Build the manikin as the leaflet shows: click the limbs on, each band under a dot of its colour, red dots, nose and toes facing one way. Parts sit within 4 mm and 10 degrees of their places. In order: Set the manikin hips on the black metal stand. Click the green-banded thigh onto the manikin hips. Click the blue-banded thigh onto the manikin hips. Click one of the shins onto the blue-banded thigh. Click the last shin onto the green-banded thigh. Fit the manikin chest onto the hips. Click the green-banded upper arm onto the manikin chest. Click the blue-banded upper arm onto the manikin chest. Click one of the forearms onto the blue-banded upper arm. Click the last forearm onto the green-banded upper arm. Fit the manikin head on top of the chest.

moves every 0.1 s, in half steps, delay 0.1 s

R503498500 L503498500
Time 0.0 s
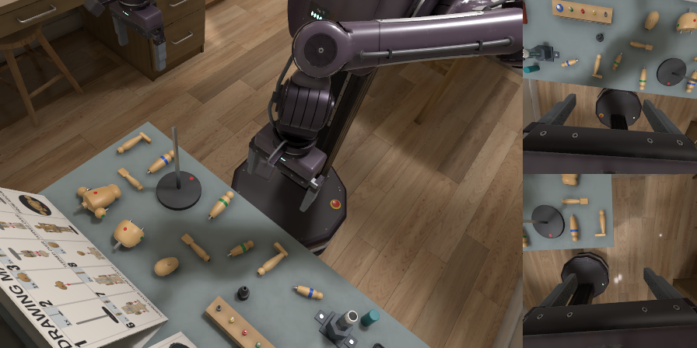C554 R454648430500600500420500560110e470550500 L531645346500600500420500560110e603559361

R501498502
R495496503497504500500
R485490506493510500500
R474486508490514500500
R466484511486518498500
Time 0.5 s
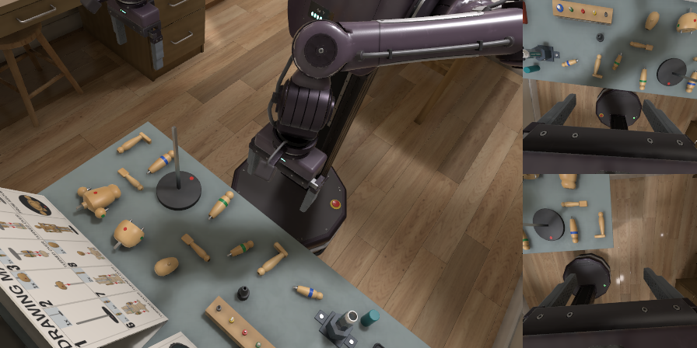C554 R451646431500600496423503564110e469552505 L531645346500600500420500560110e603559361

R459484514482522495500
R451484517480528492500e495528549
R449486521479530490500
R450492523475532488500
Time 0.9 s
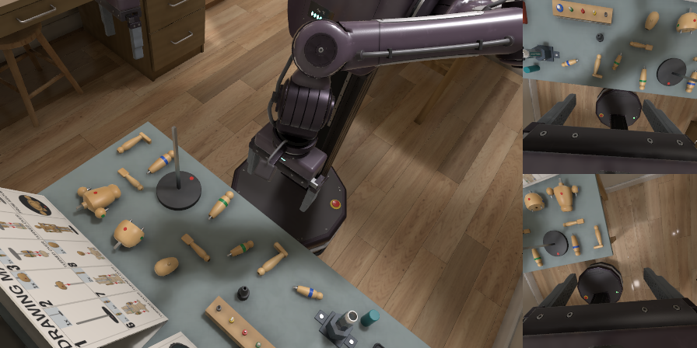C554 R441643434504598482437516576110e468559517 L531645346500600500420500560110e603559361

R452500522473532485500
R458510517473532482500
R465520510472530481500
R474530498472526478500
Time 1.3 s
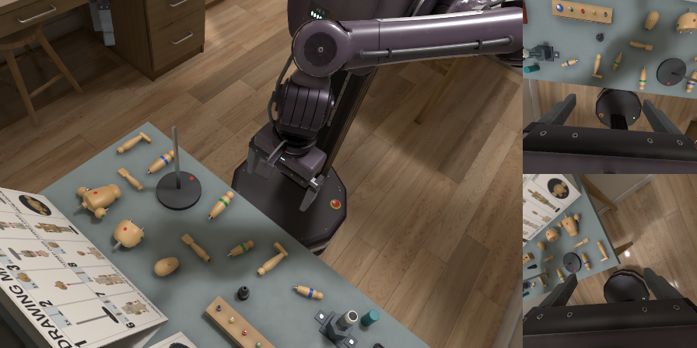C554 R430644438509591460461540583110e466577531 L531645346500600500420500560110e603559361

R487536485473522475500
R498542470475518474500e485592503
R511544456476514473500e482596488
R523544442479508473500e481596477
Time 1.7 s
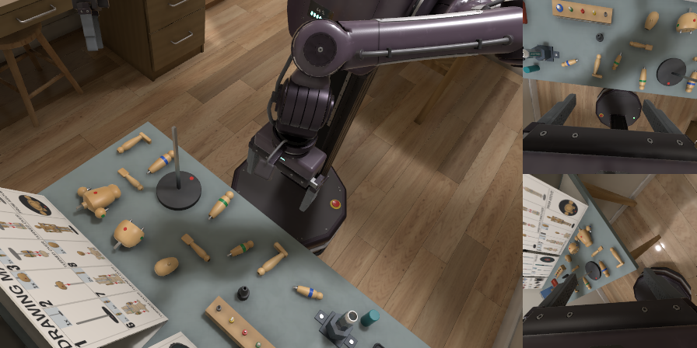C554 R427653433518578440484562577110e463597532 L531645346500600500420500560110e603560361

R532538431480504475500e479594463
R540532424484500477500e485584454
R546526422486498480500e482572447
R549518420487494482500e486562441
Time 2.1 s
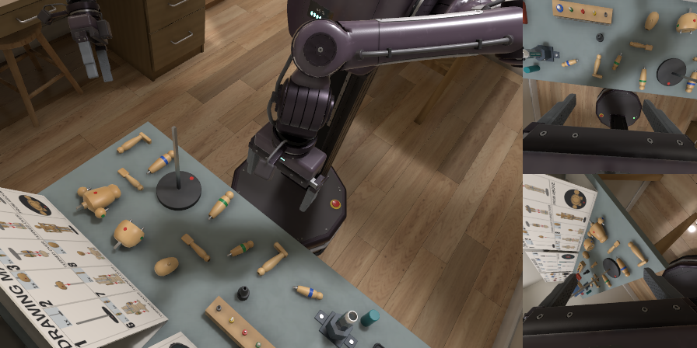C554 R433662417531564430499574568110e459615523 L531645346500600500420500560110e603559361

R549512424490492485500e488548440
R546506434492494489500e489536446
R540502445496494491500e494528453 L504500502
R535500456495494493500e493522459
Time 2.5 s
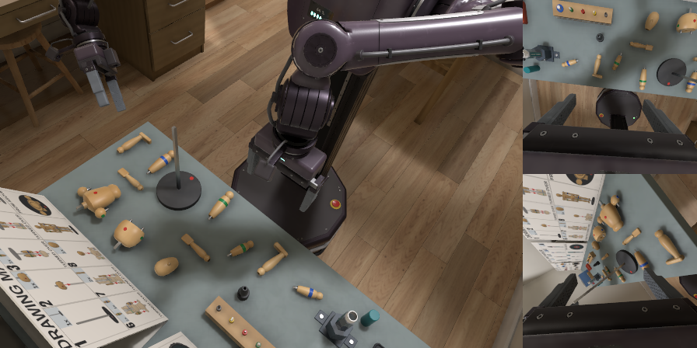C554 R443665400542555428505578563110e457624512 L531645346500600500420500560110e603559361

R527498469497496495500
R517496483
hold
hold
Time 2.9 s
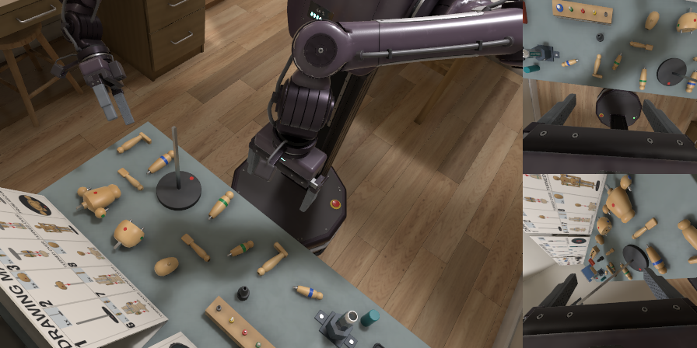C554 R448665394546553428506579562110e457626509 L531645346500600500420500560110e604559361

hold
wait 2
R506498501
R507498503
hold
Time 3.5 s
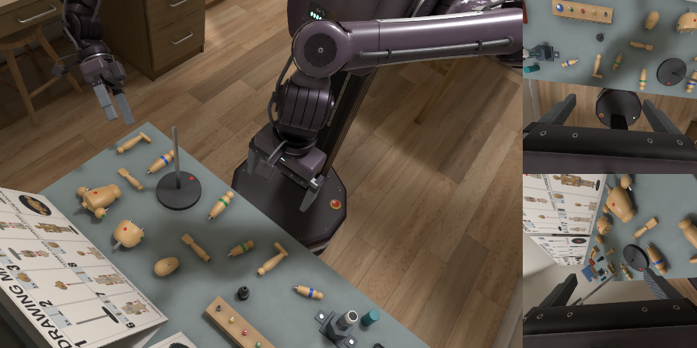C554 R448665394545553428506579562110e457625509 L531645346500600500420500560110e603559361

hold
hold
R503496483500494510500 L500496503501514502500
R504496463499488520500 L497496507501528502500
R506512442503484529500 L492508510501540502500
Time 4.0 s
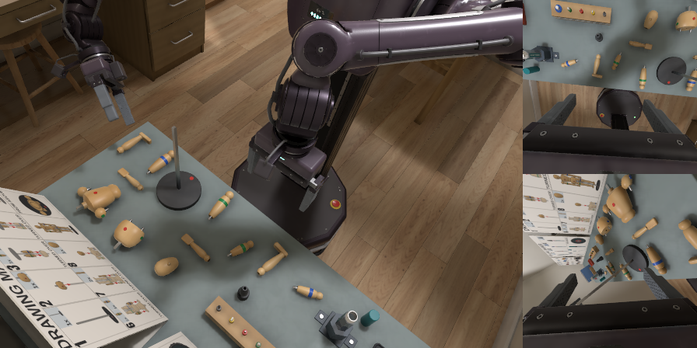C554 R448665392545555430500579561110e456626504 L530645347500600500425499566110e603559361

R507532427510480539500 L490522514502552503500
R508540417514478544500 L488530518502558503500e481502501
R511538414516476547473 L487534519502560503460e476502504
R516536421519474548500 L484536523502562503460e475506503
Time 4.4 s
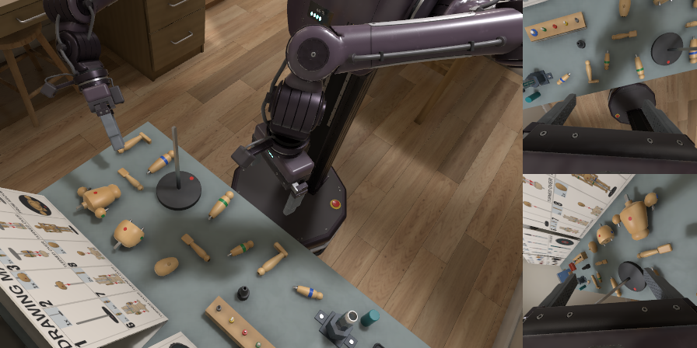C554 R449672375537572441467569564110e454624480 L527650350499600502457497590110e600559361

R519532429520474547500 L486538525502562503460e474510501
R522526434520476547500 L486536525501562504500e473512499
R522524441518478543500 L484536523501562504460e474524494
R522522448516480537500 L483536521502562503462e472524495
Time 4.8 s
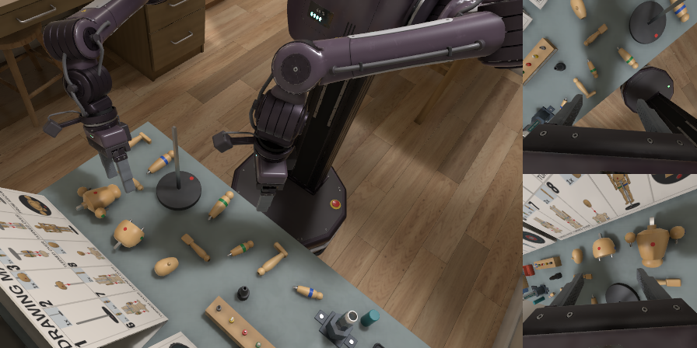C554 R453679359518590459434542562083e460617456 L523659355498600505505496600075e595562361

R521524456514480534500 L483536521502562503500
R518528466509484528500 L482532523501562504500e468518500
R513532474505490518500 L482530523501564504500e468524500
R507530483502496510500 L482528520501564504500
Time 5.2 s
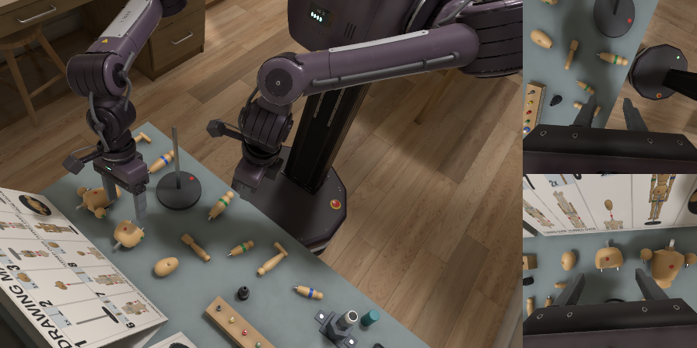C554 R457686349501595469419519555083e469614443 L519667359498600507551495586044e589566361

R504526492 L484528519500562503500e466520504
R503514498 L484528519500562503500e466522504
R504504502 L484526519500562503500e467518508
L484526516500562503500e467524506
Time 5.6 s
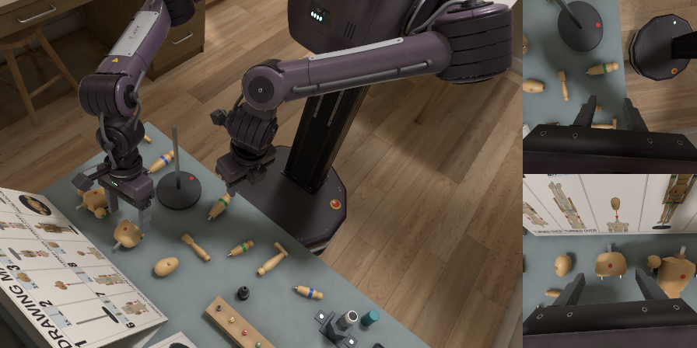C554 R457690347498595470418516554083e471615440 L515674363500600508586496551044e583569362

L483524514500562503500
L485524513500562503500e468520510
L486522512500562503500e471522511
L486522512501562502500e472524509
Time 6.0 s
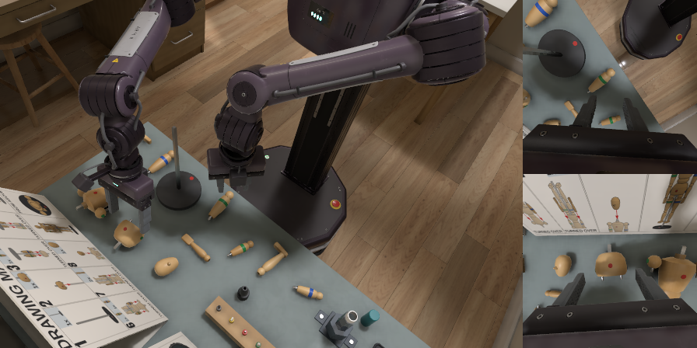C554 R457690347498595470418516554083e471615440 L511679366502600507600498505044e576573364

L487520509501560502500e472522509
L489520508500556503500e475518510
L491520508500548503500e480522507
L493520507500540503500e482524505
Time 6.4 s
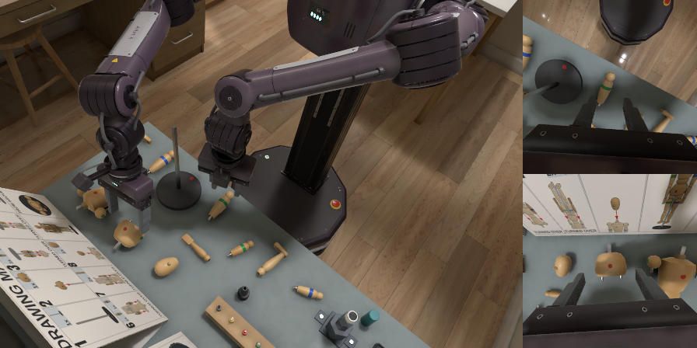C554 R457690347498595470418516555083e471615440 L507684368504600507592499461044e571577366

L496524505500532503500e483524504
L500526503500518500500e487532499
L502528503
L504518502
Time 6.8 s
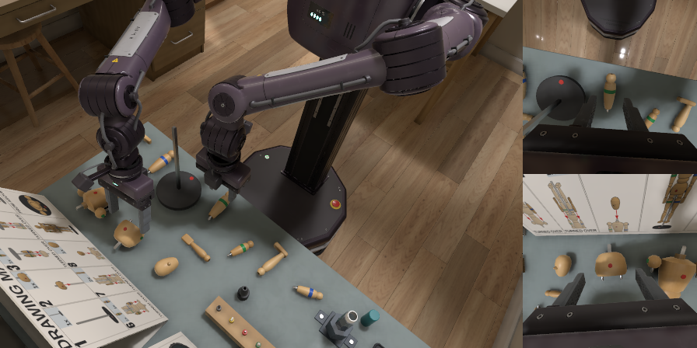C554 R457690347499595470418516555083e471615441 L506690369505600506583500444044e569583366

hold
hold
hold
hold
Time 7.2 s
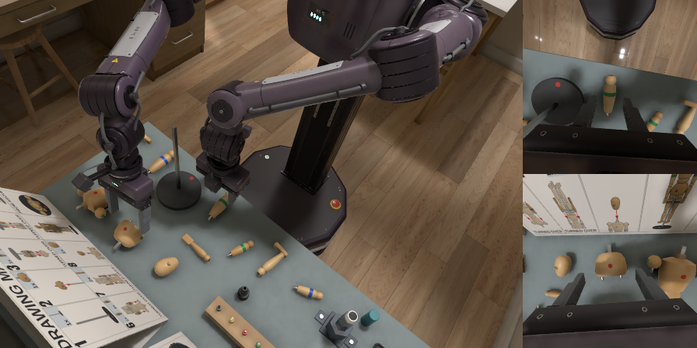C554 R457690347499595470418516555083e471615441 L506692369505600506583500444044e569583366

hold
hold
R503498505 L504496502
hold
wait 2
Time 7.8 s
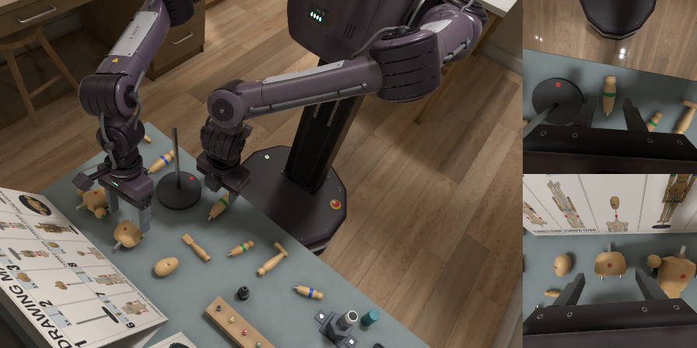C554 R457690347498595470418516555083e471615441 L507692369505600506583500444044e570583365

R502518496 L503520500
R501538492500500497500 L501542502500500503500
R500542490 L502548503e492544496
R502536489 L504540502e492546499
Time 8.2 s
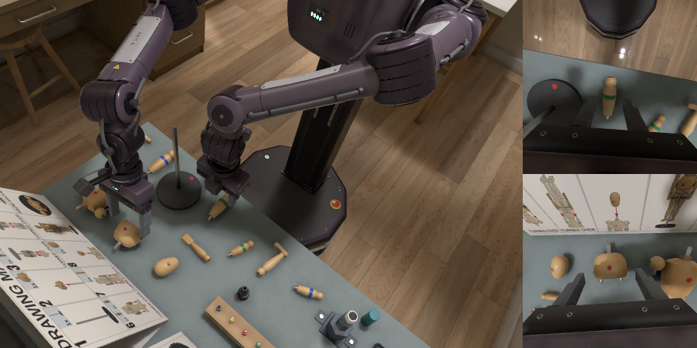C554 R457696346500595470418517555083e476617437 L507698369504600506583500444044e569589365

R504530495 L505532504500500500500e494536499
R504520499498500501460 L505522504500500500460
R504506502498500501460 L501508502500500500460
R503500505500500500460 L501502502500500500460
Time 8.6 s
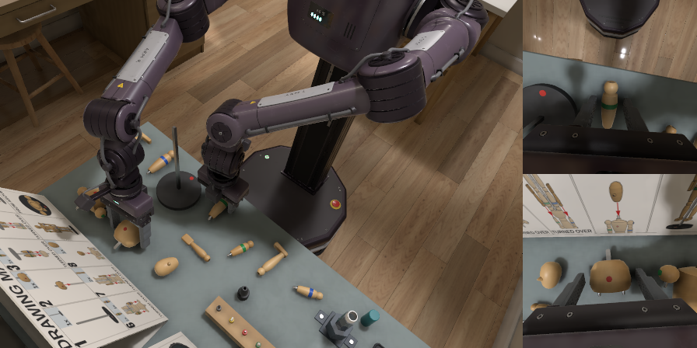C554 R457702343500595470418517554083e480618434 L507704369504600506583500444044e568593365

hold
R505496504500500500460
R503496505501500502490 L503498500500500500468
R505496507501500502490
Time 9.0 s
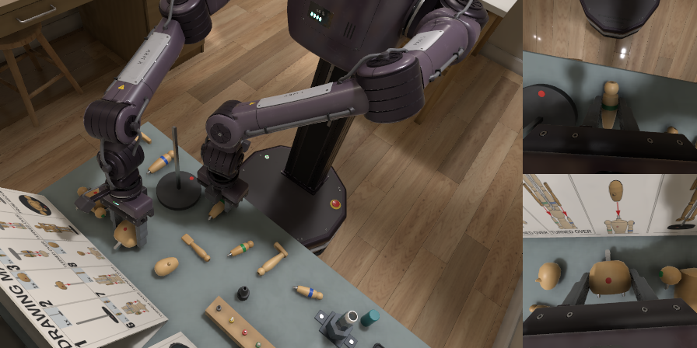C554 R457703343500595470418517554063e481618432 L507704369504600506583500444024e568594365

R505496507498500501490
R505492507 L502494503
R505470507 L502474503
R505446507499498498500 L501452502501498502500
